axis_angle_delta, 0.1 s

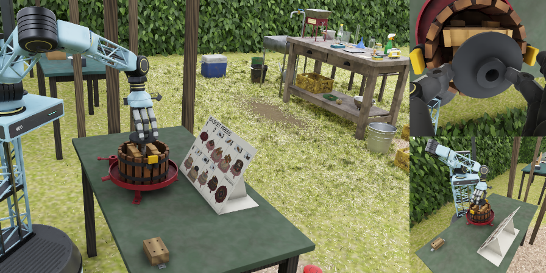R 604 177 247, 17 -15 -97, 67 -70 22, 73, tips 0 -46 175, 30 95 176, 0 50 178, -30 101 174. Base. Camera 1347 -1261 909, -28 88 -38, 94 33 6

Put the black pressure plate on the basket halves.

position: -0.1 0.0 -0.5; rotation: -0.66 -0.75 0.03 0.3; gripper: 5.9; thumb: 0.0 2.9 -0.7; index: 0.0 0.0 0.0; middle: 0.0 -4.0 -1.0; ring: 0.0 0.0 0.0
base: 0.0 0.0 0.0
